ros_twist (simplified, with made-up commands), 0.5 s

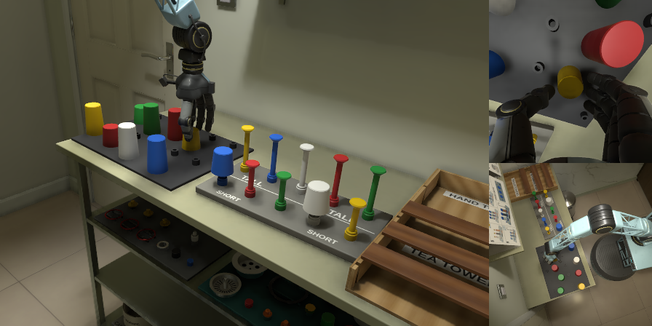R 736 -30 73, 4 2 -100, 88 48 5, 57, tips 0 -41 176, 30 38 178, 0 39 178, -30 39 178. Camera -3 -940 540, 66 61 -44, 70 -71 6

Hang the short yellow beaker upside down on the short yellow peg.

twist: {linear: {x: -0.001, y: 0.001, z: -0.009}, angular: {x: 0.00, y: 0.00, z: 0.00}}
gripper: {position: 0.029}
thumb: {thumb_x: 0.000, thumb_y: 0.013, thumb_z: -0.002}
index: {index_x: 0.000, index_y: -0.011, index_z: -0.001}
middle: {middle_x: 0.000, middle_y: -0.011, middle_z: -0.002}
ring: {ring_x: 0.000, ring_y: -0.009, ring_z: 0.000}
